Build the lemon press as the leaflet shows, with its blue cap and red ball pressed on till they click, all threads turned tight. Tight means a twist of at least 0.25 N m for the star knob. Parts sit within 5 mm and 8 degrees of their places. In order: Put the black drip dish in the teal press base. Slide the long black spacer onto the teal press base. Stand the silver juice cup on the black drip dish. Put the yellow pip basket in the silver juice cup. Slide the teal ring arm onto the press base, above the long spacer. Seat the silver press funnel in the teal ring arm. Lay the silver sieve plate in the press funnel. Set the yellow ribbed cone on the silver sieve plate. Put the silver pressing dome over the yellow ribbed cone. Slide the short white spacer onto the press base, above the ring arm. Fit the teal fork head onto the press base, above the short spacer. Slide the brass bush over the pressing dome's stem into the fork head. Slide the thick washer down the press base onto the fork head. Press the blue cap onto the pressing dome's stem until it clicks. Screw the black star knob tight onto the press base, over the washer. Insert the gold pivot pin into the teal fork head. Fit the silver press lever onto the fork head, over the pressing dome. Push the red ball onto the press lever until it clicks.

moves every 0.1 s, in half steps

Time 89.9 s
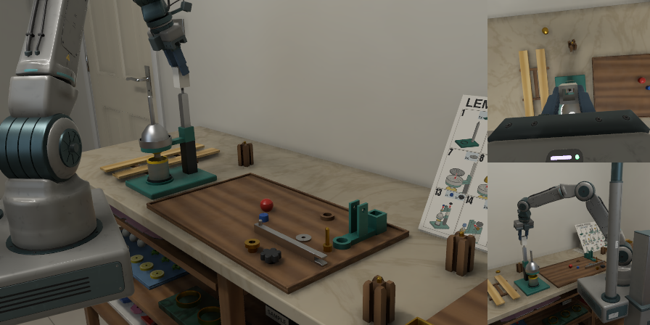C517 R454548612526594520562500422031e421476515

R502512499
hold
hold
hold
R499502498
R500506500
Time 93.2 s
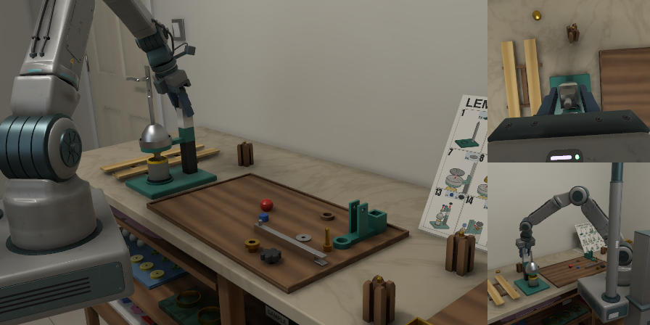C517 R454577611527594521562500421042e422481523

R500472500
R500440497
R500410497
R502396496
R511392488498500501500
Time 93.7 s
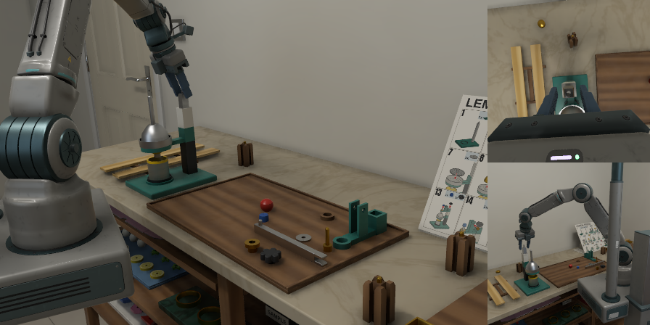C517 R455561611527594521562500422042e422477517

R523402471497500503506
R544440446497500503500
R561480426497500505500
R571514416495500507500
R570530414495500507500
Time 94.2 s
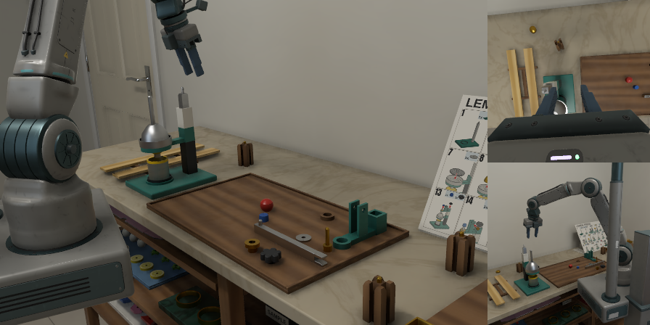C517 R464548599524595519562500422044e425471505

R568538416495502504500
R568538416497502505500
R568540416495500507500
R569538417495500507500
R569538417494500505500
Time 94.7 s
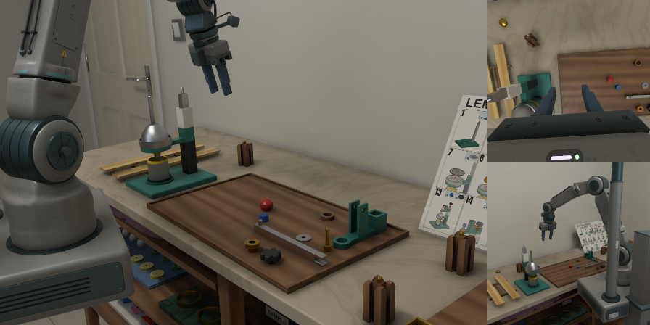C517 R482557578519597515562500421048e430469497

R568538416495502504500
R568540416497502505500
R568538416495500507500
R569538417495500507500
R568538416497500505500
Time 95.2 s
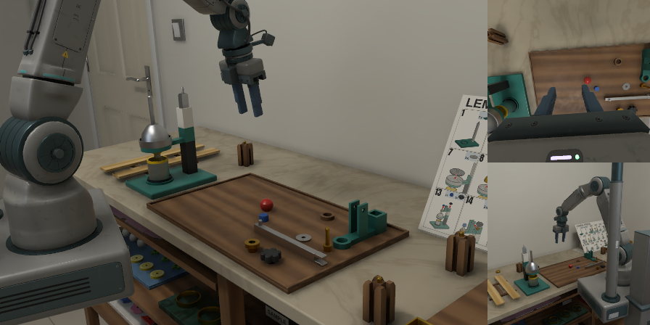C517 R502568555513599511561500421048e438470494

R568538416495500504500
R568538416494502505500
R569538417495502507500
R569538417497500505500
R568538416497500505500
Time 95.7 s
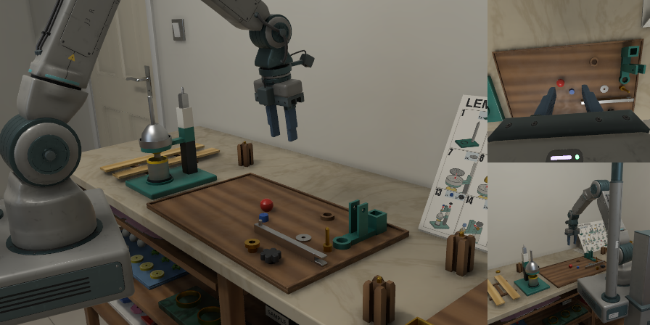C517 R520578533508599507561501421048e450474491

R566536417495500504500
R566538417494502505500e555530494
R568538419495502507500e556534493
R569538417497500505500
R568538416497500505500
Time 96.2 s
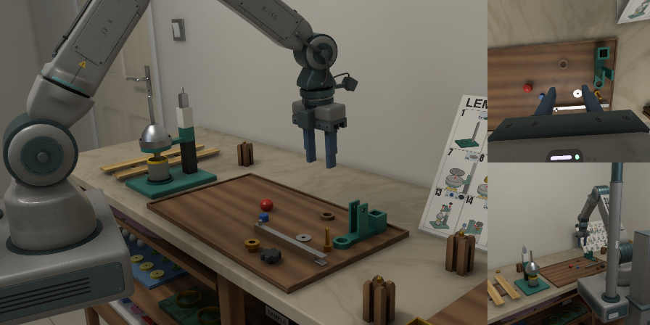C517 R536587514504600504560501420048e465482488

R568538416495500504500
R563538422495502504500
R547538443
R526536466498500501500
R510522487
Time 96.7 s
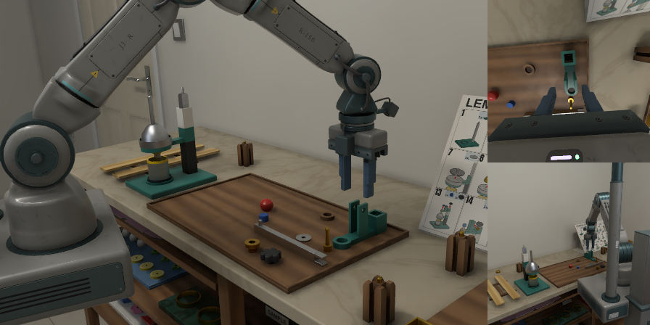C517 R551597496500600501560501420048e478491484

R505508496
hold
hold
R498522501
R498544501
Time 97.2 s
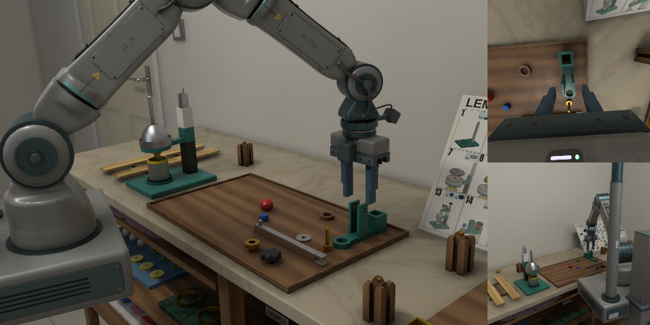C517 R552602495500600500560500420048e479493484

R497548500
R500534500
R499518498
hold
hold
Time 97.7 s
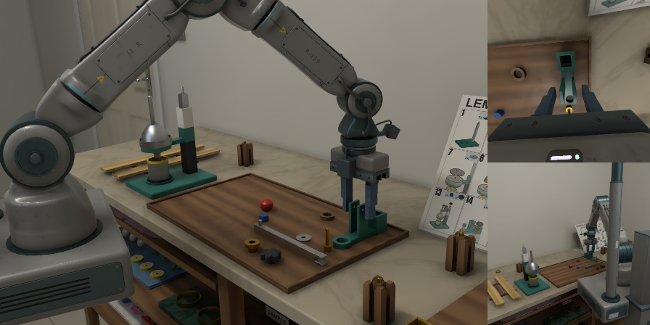C517 R552608495500600500560500420048e482496484

R500498500500500500471
hold
hold
hold
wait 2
R497476505
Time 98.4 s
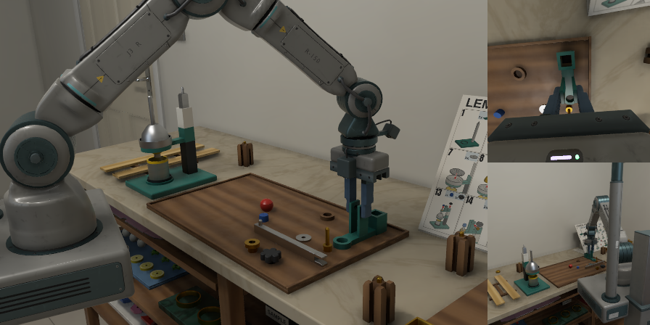C517 R552608495500600500560500420028e482496484

R487452513
R467438532
R445440553
R435444569
R430446573
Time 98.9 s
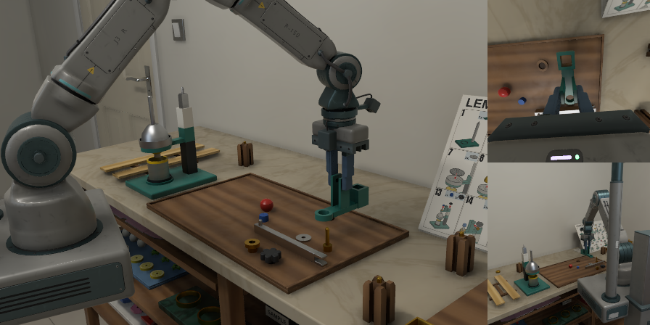C517 R542595505500600500560500420028e471486487

R429448571
R429448571
R428450572500498500500
R428450572
R429450571
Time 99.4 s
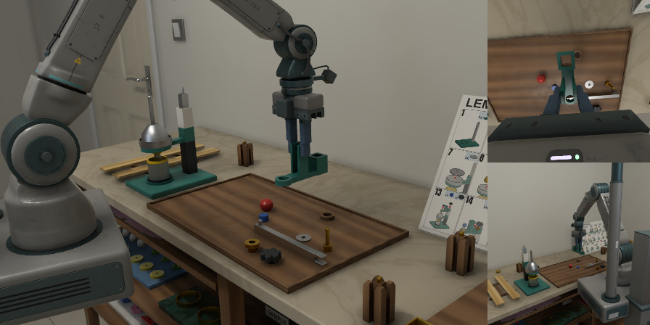C517 R525583521500600500561500420028e455476491

R429448571
R430448573
R430448573
R429450571
R429450571
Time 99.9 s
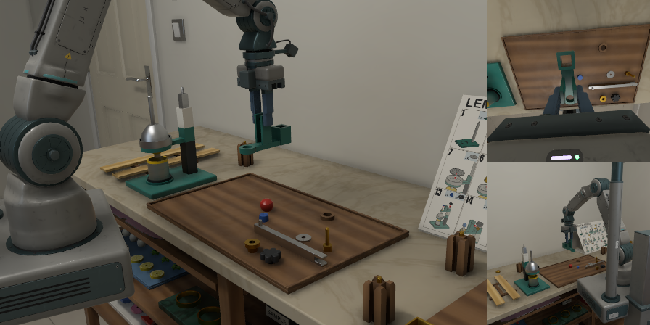C517 R505569542500600500561500421028e442471493

R429448571
R430448573
R429450571500498500500
R429448571
R429448571
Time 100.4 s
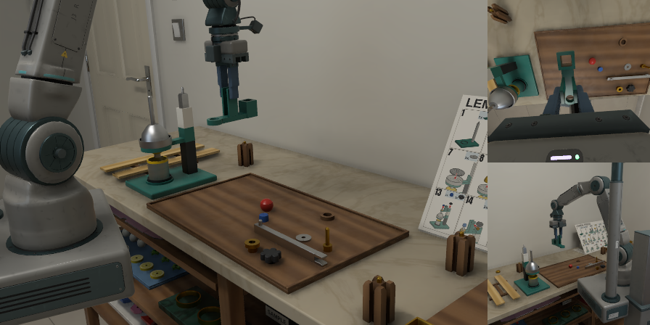C517 R486555560501600500561499421028e434469494

R429450571
R430450573
R430450573
R429450571
R429450571
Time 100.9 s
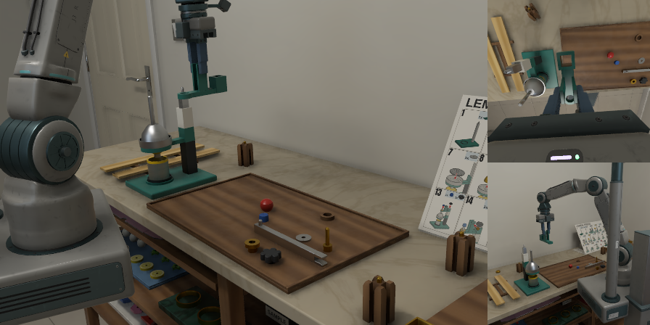C517 R470544576500600500562499421028e430470500

R429448571
R430450573
R429462574500498500500
R428482572
R439524561
